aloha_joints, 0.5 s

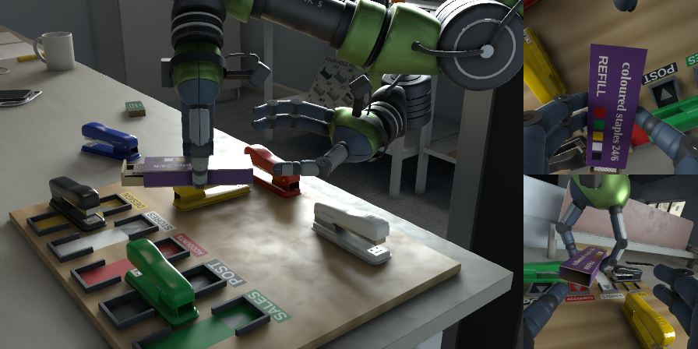R joints -60 -28 110 -81 -43 165, 412 -76 875, 93 -38 0, -36 -88 31, 90, tips 0 -54 145, 12 53 147, -12 53 147. L joints -41 27 83 -42 -111 -93, 524 -81 868, 2 -3 -100, 49 87 -2, 41, tips 0 30 145, 12 -28 146, -12 -28 147. Torso joints 588. Camera 873 525 1160, -54 -74 -40, -80 59 -1
[-0.723, 0.465, 1.455, -0.728, -1.940, -1.617, 0.32, 0.000, 0.030, 0.145, 0.012, -0.028, 0.146, -0.012, -0.028, 0.147, -1.041, -0.481, 1.920, -1.418, -0.747, 2.876, 0.71, 0.000, -0.054, 0.145, 0.012, 0.053, 0.147, -0.012, 0.053, 0.147, 0.588]

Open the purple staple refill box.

[-0.680, 0.341, 1.588, -0.689, -1.769, -1.853, 0.21, 0.000, 0.019, 0.143, 0.012, -0.019, 0.144, -0.012, -0.019, 0.145, -1.036, -0.528, 2.035, -1.160, -0.736, 2.721, 0.52, 0.000, -0.043, 0.145, 0.012, 0.043, 0.147, -0.012, 0.043, 0.147, 0.588]
